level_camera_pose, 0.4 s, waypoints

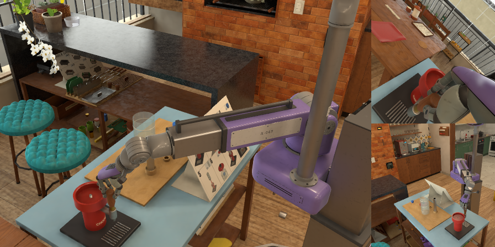R -247 878 909, 1 100 -2, -95 2 32, 19, tips 15 31 121, 22 65 123, 4 67 124, -13 58 119, -28 61 107. Base. Camera 1096, 0 54 84, 100 -1 0
R438719477501600498405502532019t500500500i500500500m500500500r500500500l500500500 B500500500

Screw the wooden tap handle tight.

R438719478501600500458501591005t502520492i499487497m501489497l500501500
